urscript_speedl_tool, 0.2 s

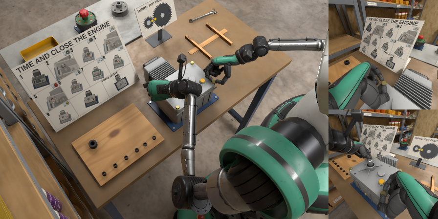R 198 917 656, -29 82 -50, -86 1 52, 4, tips 17 33 106, 18 60 108, 6 43 74, -10 40 66, -21 39 60. L -25 918 640, -4 82 57, 100 0 8, 4, tips 17 -33 106, 18 -61 108, 6 -44 74, -10 -40 66, -21 -39 60. Base. Camera 1926, 0 87 50, 100 0 0

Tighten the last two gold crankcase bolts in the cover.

speedl(in_tool([0.000, 0.000, 0.000, 0.00, 0.00, 0.00]), a=5) # right
rq_move(251) # right
set_thumb([0.000, 0.007, 0.000]) # right
set_index([0.002, 0.007, -0.001]) # right
set_middle([0.000, 0.000, 0.000]) # right
set_ring([0.000, 0.000, 0.000]) # right
set_little([0.000, 0.000, 0.000]) # right
speedl(in_tool([0.000, 0.000, 0.000, 0.00, 0.00, 0.00]), a=5) # left
rq_move(254) # left
set_thumb([0.000, -0.009, 0.002]) # left
set_index([0.001, 0.009, 0.000]) # left
set_middle([0.000, 0.000, 0.000]) # left
set_ring([0.000, 0.000, 0.000]) # left
set_little([0.000, 0.000, 0.000]) # left
set_base([0.000, 0.000, 0.00])
